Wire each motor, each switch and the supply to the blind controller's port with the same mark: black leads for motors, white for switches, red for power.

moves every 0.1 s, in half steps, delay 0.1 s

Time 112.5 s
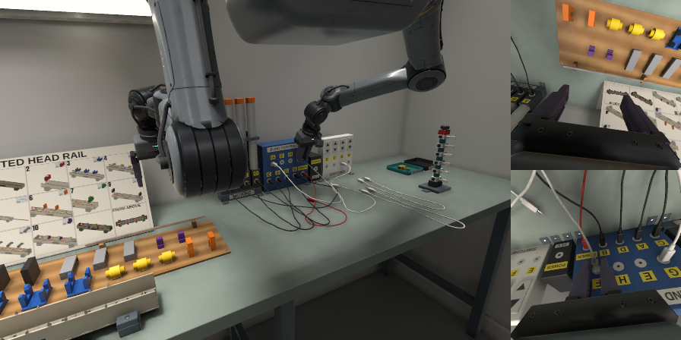C518 R540577514482590539409500458020e624497458 L427560418490597523409500458094e478522332

R504482493
R517476487500496500500
R537480482500488500500
R557496479500480500500
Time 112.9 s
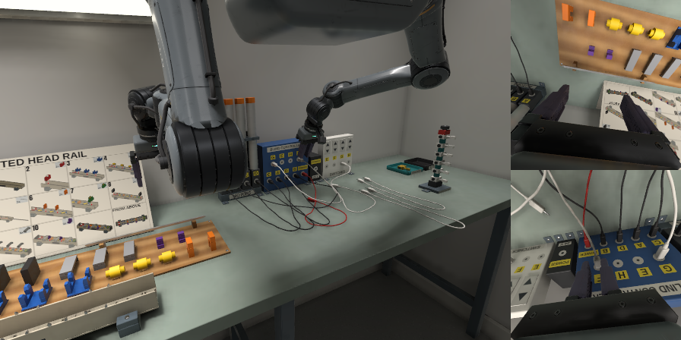C518 R544572511480590538411500454020e629492457 L426560418490597523409500458094e478522332

R573514479500474500500
R582528481500470500500
R584530482501468502500
R584530482501468502500
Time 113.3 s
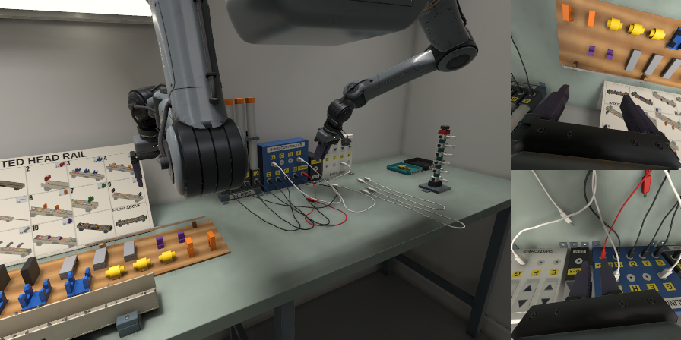C518 R561577507472590533423500436020e642479453 L427560418490597523409500458094e478522332

R584530482500468500500
R573536485500470500500
R555546490500476500500
R534548495500484500500
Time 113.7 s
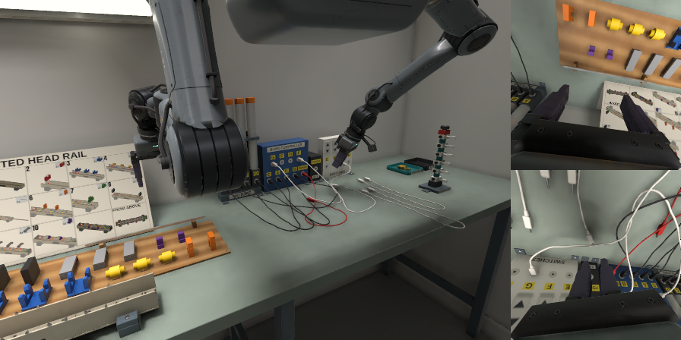C518 R577585504465590526439500420020e647473451 L427560418490597523409501458094e478522332

R511540501
R499526502
hold
R500502500
